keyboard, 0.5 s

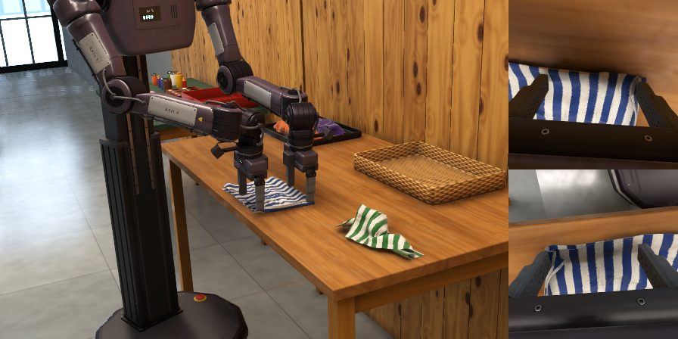R -44 558 1511, -4 100 9, -41 -10 91, 100. L 89 560 1560, -4 99 9, 40 10 -91, 100. Base. Camera 588, -2 30 95, 100 6 0

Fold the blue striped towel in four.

R> d6 r1 s13 k2 x12 L> d6 r1 s13 k2 l1 x12
